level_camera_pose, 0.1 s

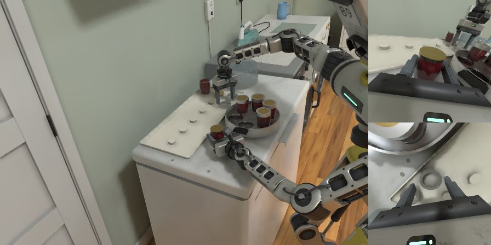R 125 725 1314, 0 100 0, -88 0 -48, 73. L 56 722 1022, -40 9 91, 92 0 40, 59. Base. Camera 1619, -6 54 84, 99 10 0
R531681579500600500412500452073 L514681505460509591592500540059 B500500500

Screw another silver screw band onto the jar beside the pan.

R531685578500600500412500452073 L514681506460509591592500540048
